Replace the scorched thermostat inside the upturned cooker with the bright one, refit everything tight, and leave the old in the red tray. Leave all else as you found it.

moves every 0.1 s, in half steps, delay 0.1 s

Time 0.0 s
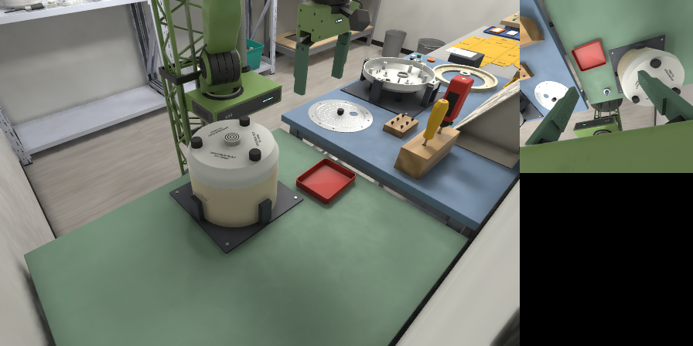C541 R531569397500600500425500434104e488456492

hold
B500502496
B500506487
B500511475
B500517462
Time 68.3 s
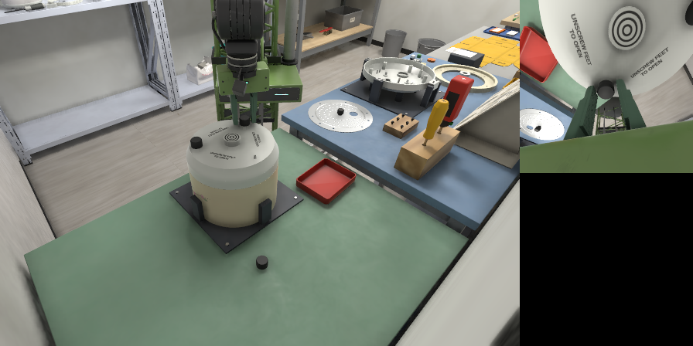C541 R492605414500600500401500486033e490457493

R500500500500582500500
R500500500500582500500
R500500500500582500500
R500500500500582500500
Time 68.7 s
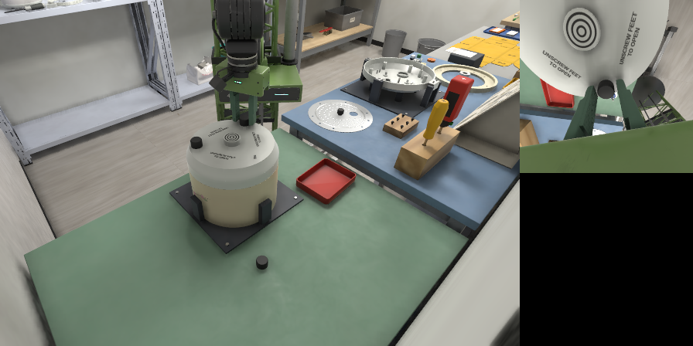C541 R492604414500600500412500547033e490457493

R500500500500582500500
R500500500500582500500
R500500500500582500500
R500500500500582500500
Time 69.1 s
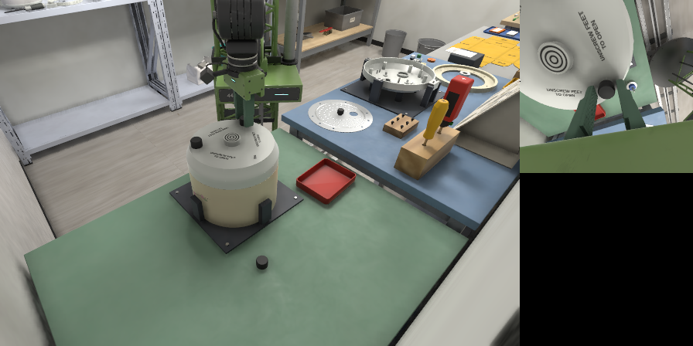C541 R492605414500600500456500590033e490457493

R500500500500582500500
R500500500500582500500
R500500500500582500500
R500500500500582500500
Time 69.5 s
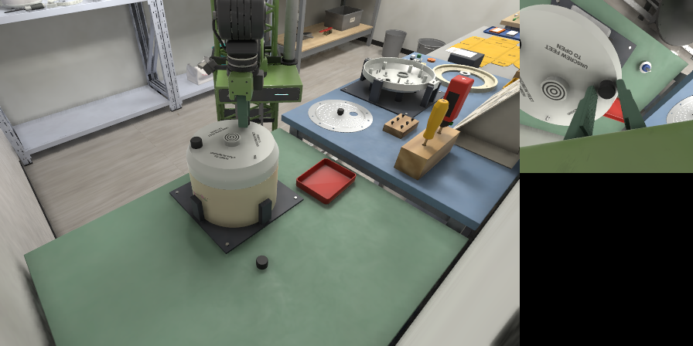C541 R492604414500600500517500599033e490457493

R500502500500582500500
R500500502500582500500
R500498500500582500500
R500500498500582500500
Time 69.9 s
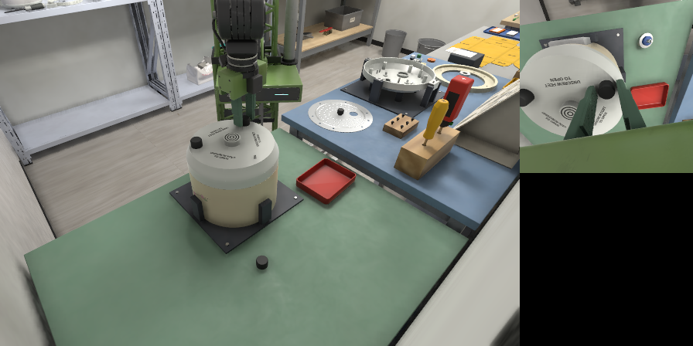C541 R492605414500600500571500570033e490457493

R500500500500582500500
R500500500500560500500
R500500500500526500500
hold
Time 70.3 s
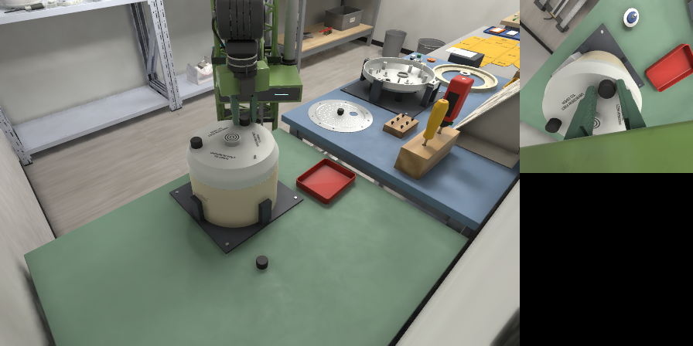C541 R492604414500600500596500527033e490457493

hold
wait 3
R500502500
hold
hold
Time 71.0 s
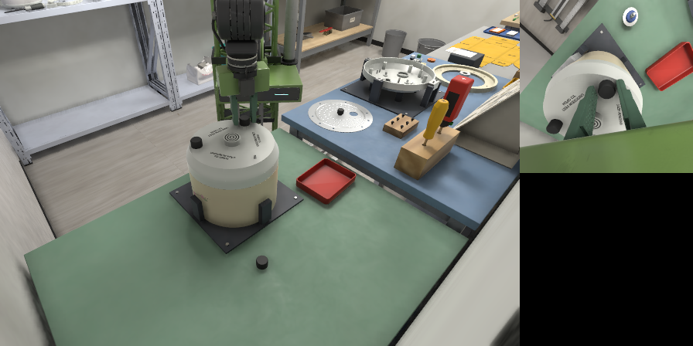C541 R492605414500600500596500527033e490457493

hold
R500500500500500500485
hold
hold
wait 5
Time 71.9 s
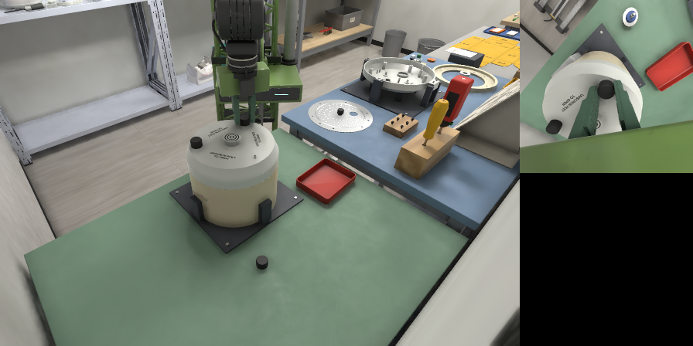C541 R492605414500600500596500527025e490457493

R500498500498494500500
R500498500498464500500
R500498500500432500490
R500498500500420500500
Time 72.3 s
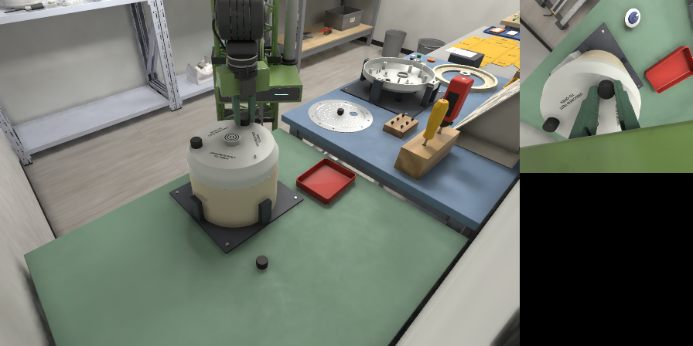C541 R492605414500600500593500538025e490457493

R500498500500420500500
R500498500500420500500
R500498500500418500500
R500498500500418500500
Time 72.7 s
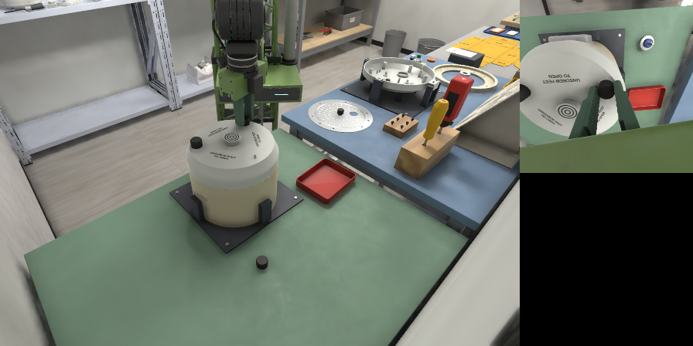C541 R492605414500600500554500584024e490457493

R500498500500418500500
R498498500500418500500
R498498500500420500500
R500498500500420500500
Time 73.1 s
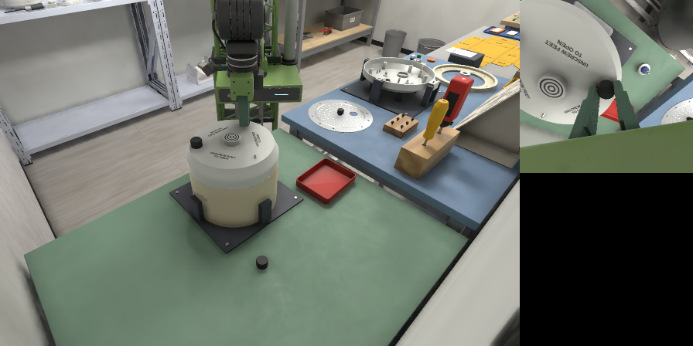C541 R492605414500600500495500600024e490457493

R500498500500418500500
R500498498500418500500
R500498498500420500500
R500498498500420500500
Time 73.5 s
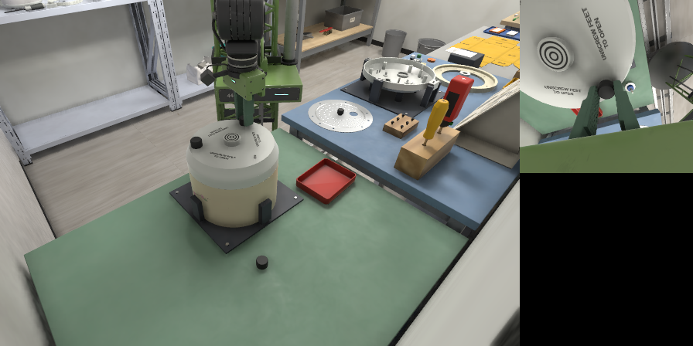C541 R492605414500600500438500579024e490457493

R498498498500418500500
R498498498500418500500
R500498498500418500500
R500498498498418500500
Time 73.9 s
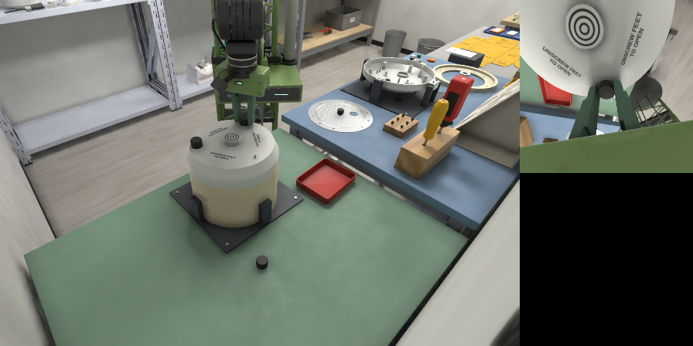C541 R492605414500600500404500528024e490457493

R500498498498420500500
R500498498500420500500
R500498498500418500500
R500498498498418500500
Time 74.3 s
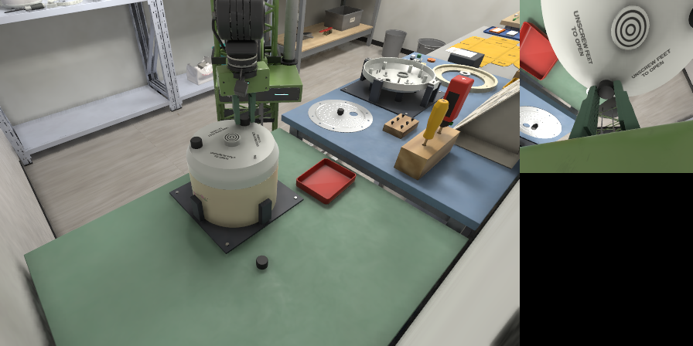C541 R492605414500600500405500468024e490457493

R500498498498420500500
R500498500500420500500
R500498500500418500500
R500498500500418500500
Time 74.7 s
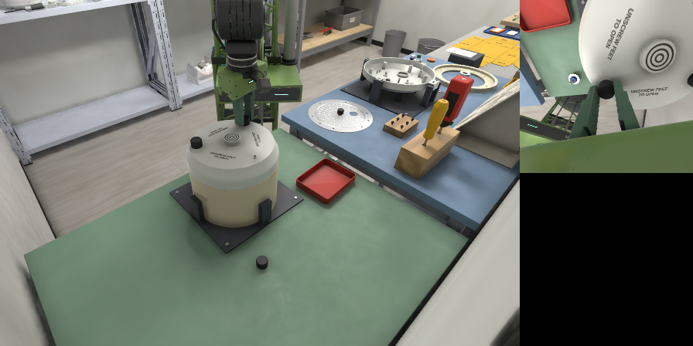C541 R492605414500600500441500419024e490457493

R500498500500418500500
R500498500500418500500
R500498500500420500500
R500498500500420500500
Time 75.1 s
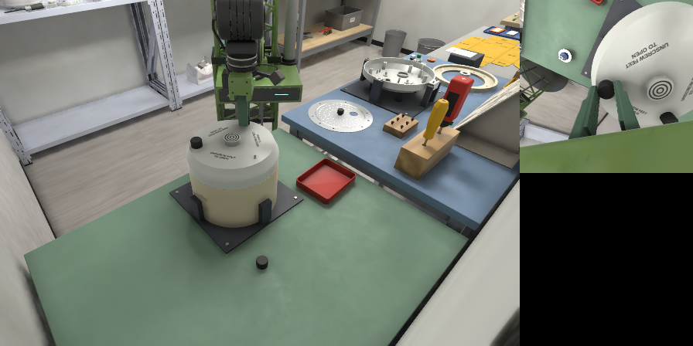C541 R492605414500600500500500400024e490457493

R500498500500418500500
R500498500500418500500
R500498500500420500500
R500498500500420500500
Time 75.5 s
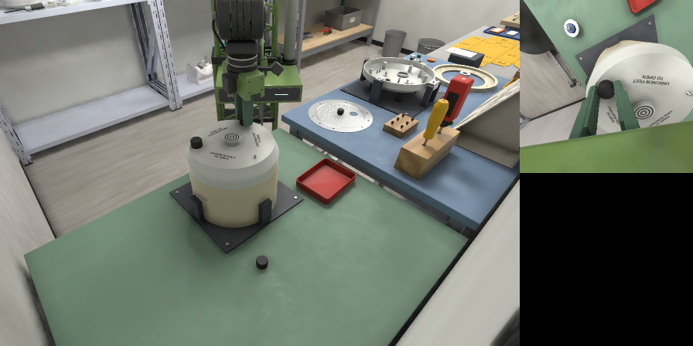C541 R492605414500600500558500418024e490457493

R500498500500418500500
R500498500500418500500
R500498502500440500500
R500498502500474500500
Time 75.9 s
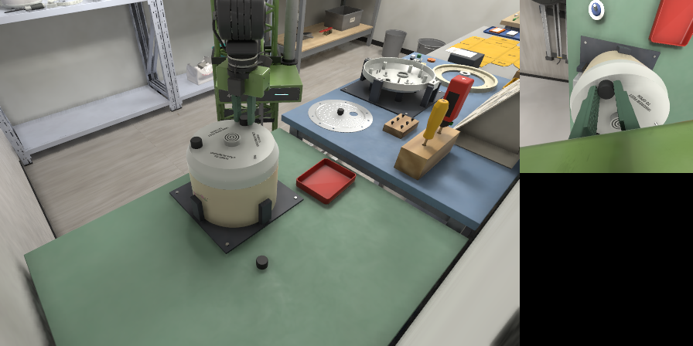C541 R492605414500600500594500467024e490457493

hold
hold
R500498500500512500510
R500498500500528500508
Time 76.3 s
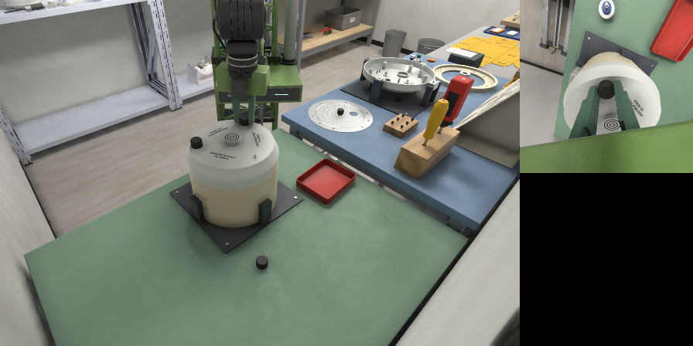C541 R492605414500600500598500478024e490457493

R500498500500552500500
R500500500500572500500
R500500500500580500500
R500500502500582500500
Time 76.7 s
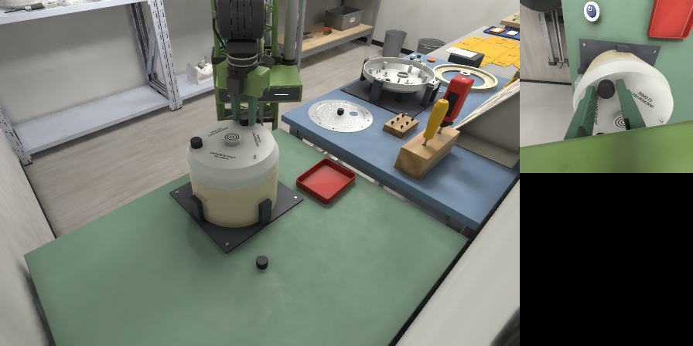C541 R492604414500600500583500445032e490457493

R500500500500582500500
R500500500500582500500
R500500500500582500500
R500500500500582500500
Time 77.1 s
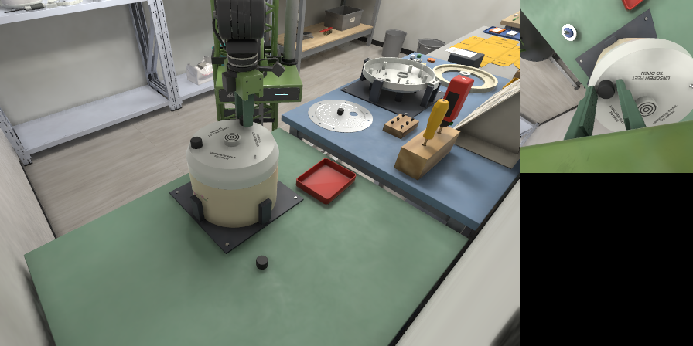C541 R492604414500600500535500407032e490457493

R500500500500582500500
R500500500500582500500
R500500500500582500500
R500500500500582500500
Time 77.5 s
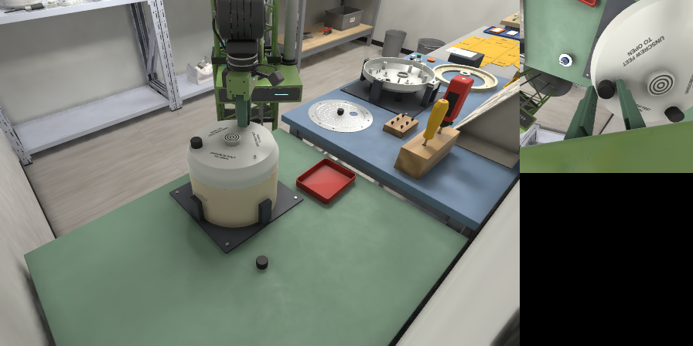C541 R492604414500600500474500403032e490457493

R500500500500582500500
R500500500500582500500
R500500500500582500500
R500500500500582500500
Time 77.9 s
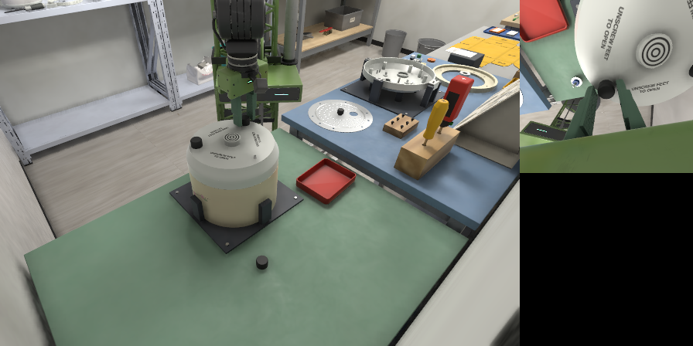C541 R492604414500600500422500437032e490457493

R500500500500582500500
R500500500500582500500
R500500500500582500500
R500500500500582500500
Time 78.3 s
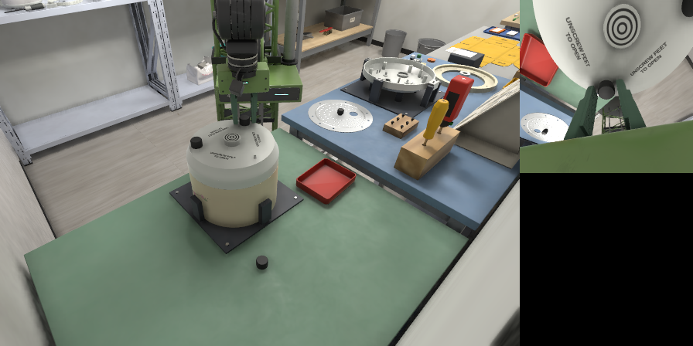C541 R492604414500600500400500494032e490457493

R500500500500582500500
R500500500500582500500
R500500500500582500500
R500500500500582500500
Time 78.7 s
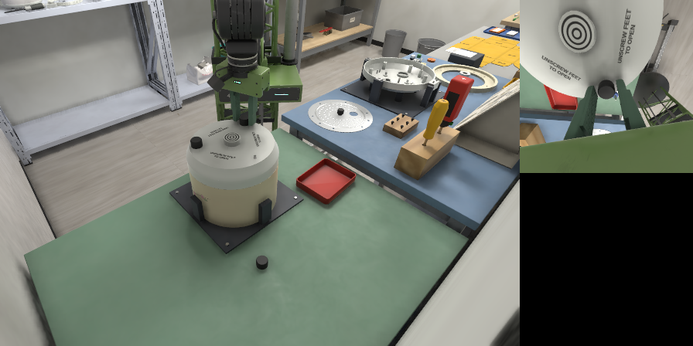C541 R492604414500600500416500554032e490457493

R500500500500582500500
R500500500500582500500
R500500500500582500500
R500500500500582500500
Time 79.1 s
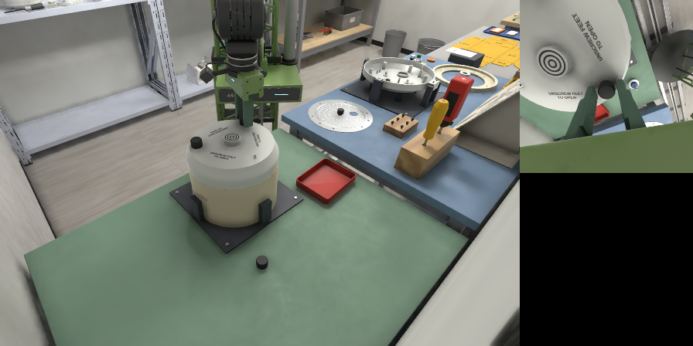C541 R492604414500600500463500593032e490457493

R500500500500582500500
R500500500500582500500
R500500500500582500500
R500500500500582500500
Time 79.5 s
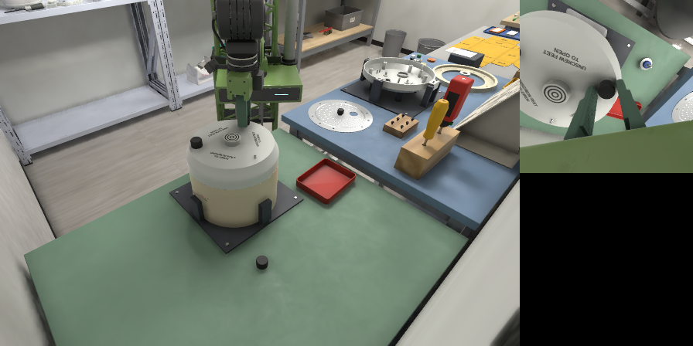C541 R492604414500600500525500597032e490457493

R500500500500582500500
R500500500500582500500
R500500500500582500500
R500500500500582500500
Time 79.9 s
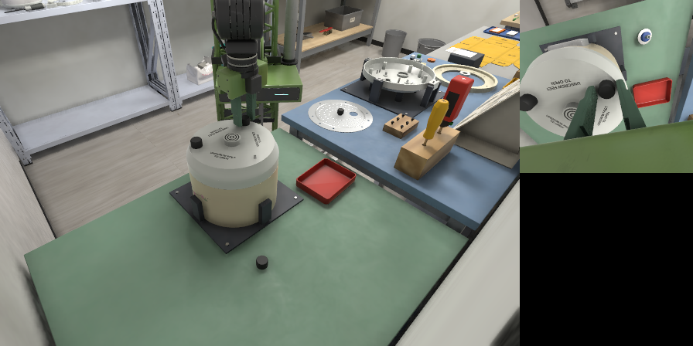C541 R492604414500600500577500564032e490457493

R500500500500560502500
R500500500500526502500
R500500500500506500500
hold
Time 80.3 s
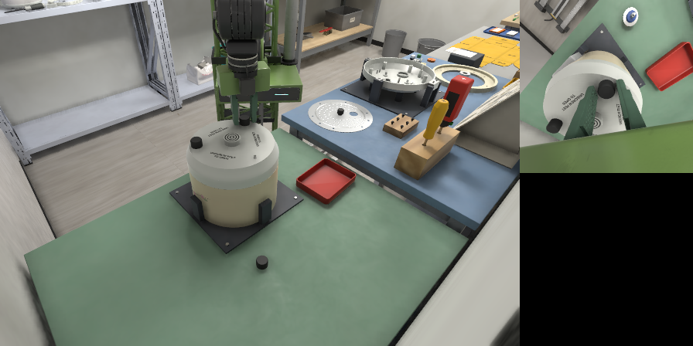C541 R492605414500600500596500526032e490457493

R500500500500500500485
hold
hold
hold
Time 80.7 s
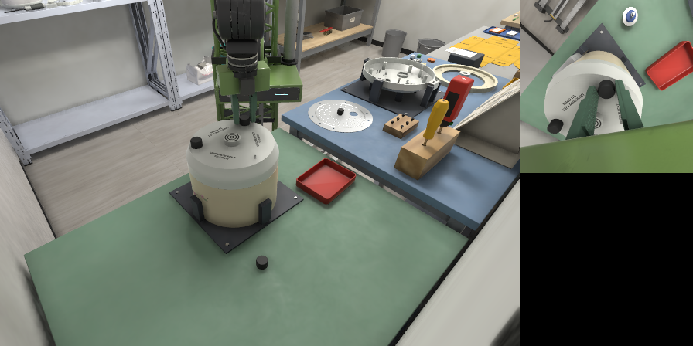C541 R492604414500600500597500526025e490457493

hold
hold
R500500500500498500490
R500500500500478500500
R500500500500446500500
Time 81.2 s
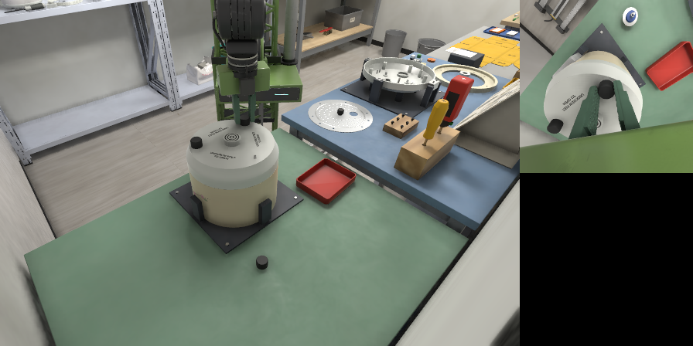C541 R492604414500600500596500526025e490457493

R500500500500424500500
R500500500500418500500
R500500500500420500500
R500500500500420500500
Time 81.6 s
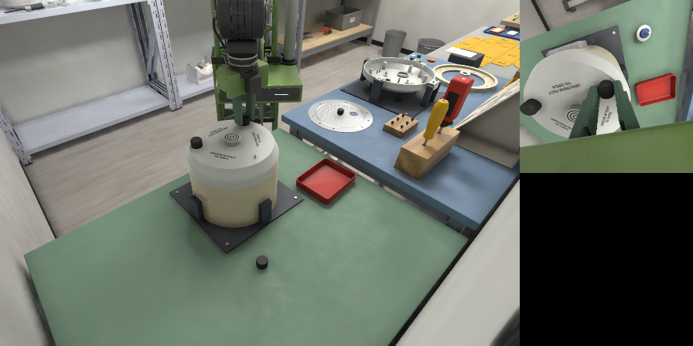C541 R492604414500600500572500570024e490457493

R500500500500418500500
R500500500500418500500
R500500500500420500500
R500500500500420500500
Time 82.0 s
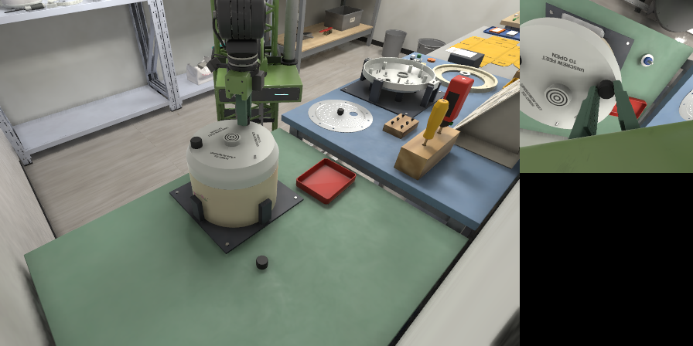C541 R492604414500600500518500598024e490457493

R500500500500418500500
R500500500500418500500
R500500500500418500500
R500500500500418500500
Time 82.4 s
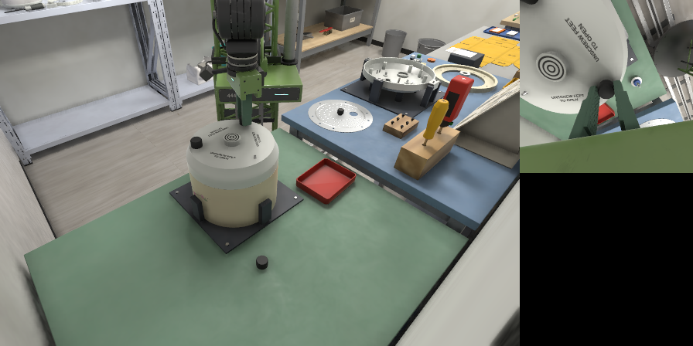C541 R492604414500600500458500591024e490457493

R500500500500420500500
R500500500500420500500
R500500500500418500500
R500500500500418500500
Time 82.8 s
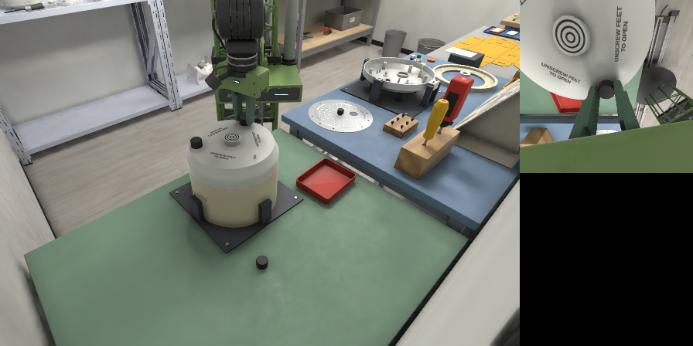C541 R492604414500600500413500550024e490457493

R500500500500420500500
R500500500500420500500
R500500500500418500500
R500500500500418500500
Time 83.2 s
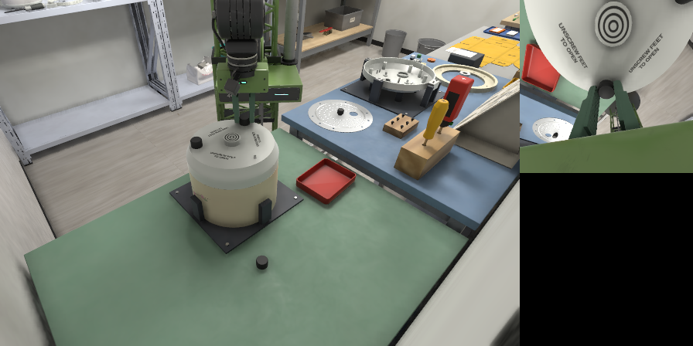C541 R492604414500600500400500490024e490457493

R500500500500418500500
R500500500500418500500
R500500500500420500500
R500500500500420500500
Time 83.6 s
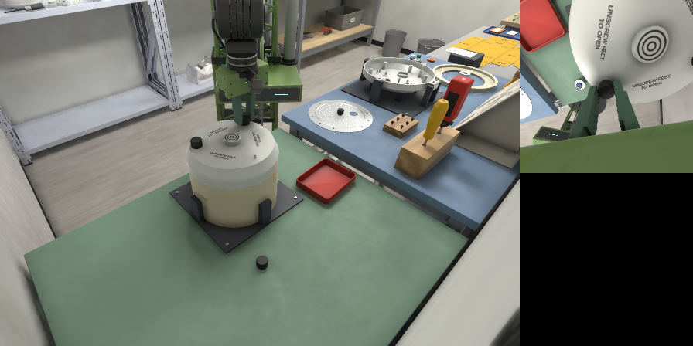C541 R492604414500600500425500434024e490457493

R500500500500418500500
R500500500500418500500
R500500500500420500500
R500500500500420500500
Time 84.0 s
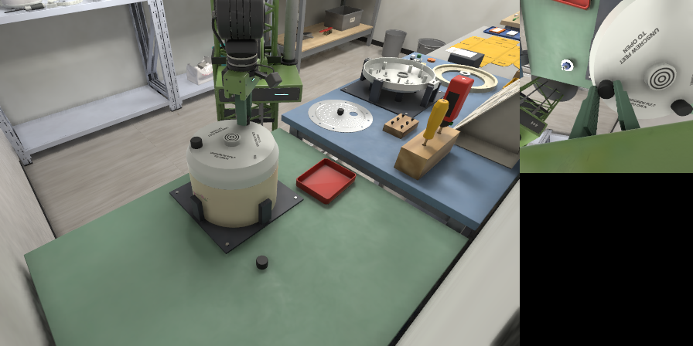C541 R492604414500600500477500403024e490457493

R500500500500418500500
R500500500500418500500
R500500500500418500500
R500500500500418500500
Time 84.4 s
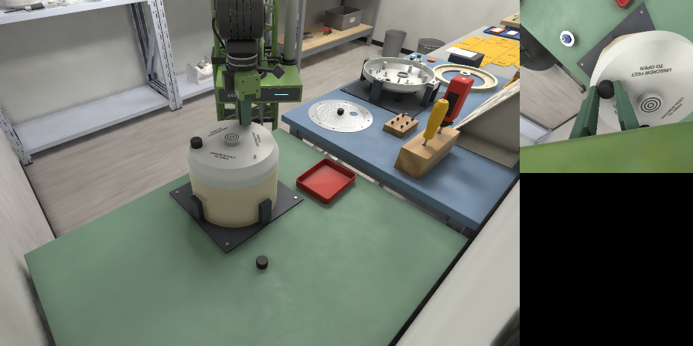C541 R492604414500600500537500407024e490457493

R500500500500420500500
R500500500500420500500
R500500500500418500500
R500500500500426500500
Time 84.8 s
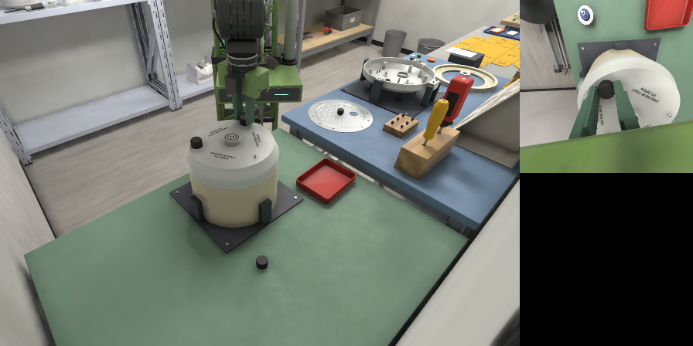C541 R492604414500600500584500446024e490457493

R500500500500456500500
hold
hold
R500500500500502500510
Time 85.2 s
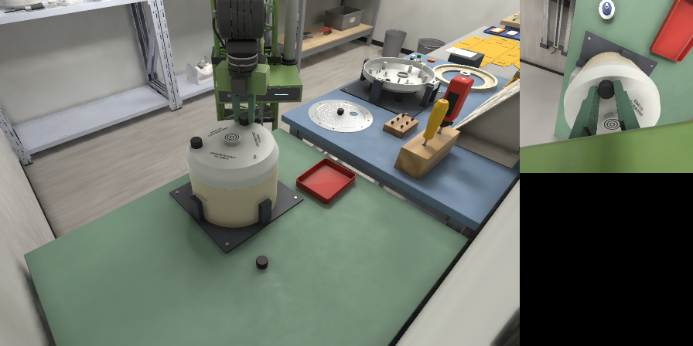C541 R492604414500600500598500478024e490457493

R500500500500512500508
R500500500500526500500
R500500500500550500500
R500498500500572500500
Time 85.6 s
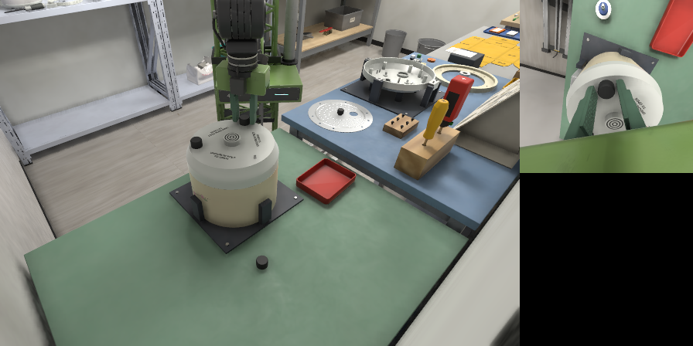C541 R492604414500600500595500469032e490457493

R500498500500580500500
R500500500500582500500
R500502500500582500500
R500500500500582500500
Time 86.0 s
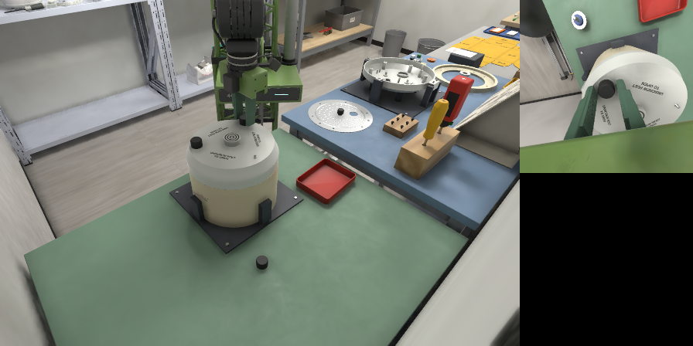C541 R492604414500600500563500422032e490457493

R500500500500582500500
R500500500500582500500
R500500500500582500500
R500500500500582500500
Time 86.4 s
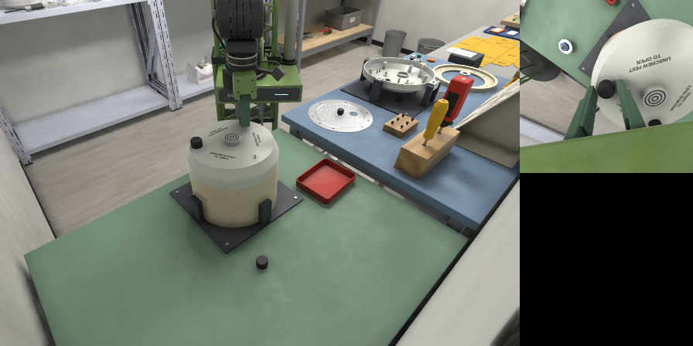C541 R492604414500600500505500400032e490457493

R500500500500582500500
R500500500500582500500
R500500500500582500500
R500500500500582500500
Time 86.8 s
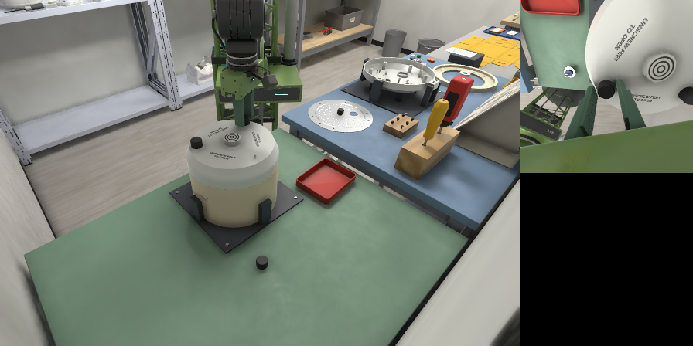C541 R492604414500600500446500416032e490457493

R500500500500582500500
R500500500500578500500
R500500500500550500500
R500500500500518500500
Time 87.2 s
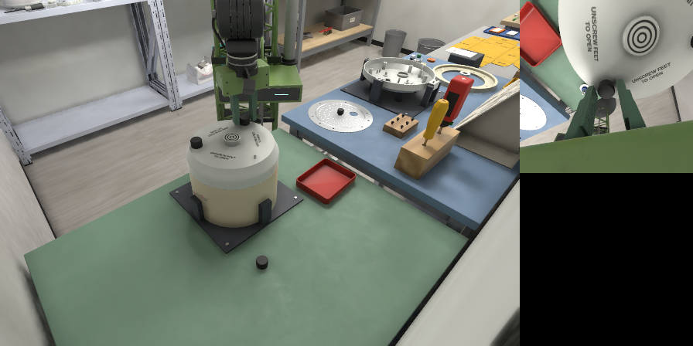C541 R492604414500600500407500463032e490457494

hold
hold
R500500500500500500485
hold
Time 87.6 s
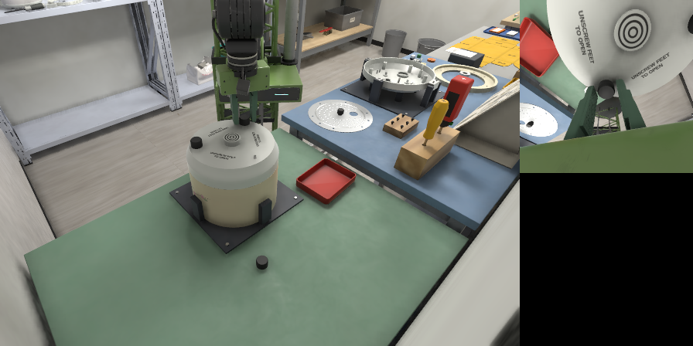C541 R492604414500600500405500470032e490457494

hold
hold
hold
hold
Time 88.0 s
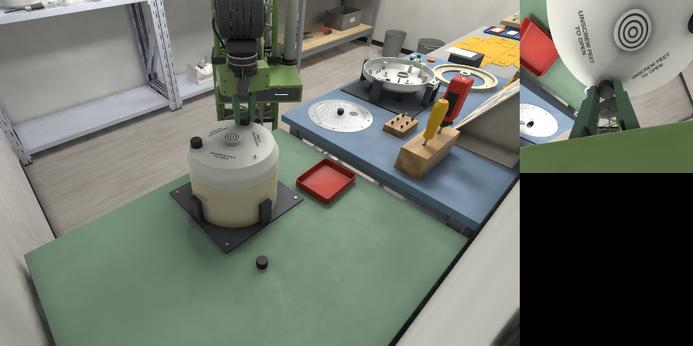C541 R492604414500600500404500470025e490457494

R500500500500484500490
R500500500500452500500
R500500500500426500500
R500500500500418500500
